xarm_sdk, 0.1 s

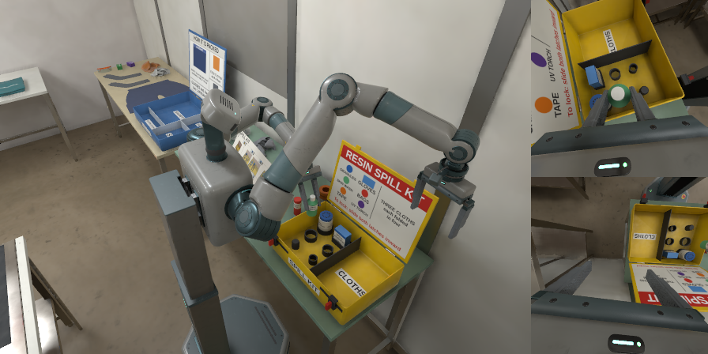R 541 -479 1346, 0 0 -100, 0 100 0, 128. L 443 -18 1069, -3 -49 -87, -100 7 0, 47. Base. Camera -215 -876 2094, 35 69 -63, 88 -48 -4
right.set_servo_cartesian([540.8, -479.4, 1345.6, -180.0, -0.1, -180.0])
right.set_gripper_position(850)
left.set_servo_cartesian([442.8, -17.8, 1069.3, -179.7, -29.7, -94.4])
left.set_gripper_position(310)
base.move(0.0, 0.0, 0.0)

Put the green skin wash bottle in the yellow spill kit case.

right.set_servo_cartesian([541.0, -479.6, 1345.4, -180.0, -0.1, -180.0])
left.set_servo_cartesian([436.0, -30.0, 1032.4, -179.7, -30.0, -94.4])
left.set_gripper_position(278)
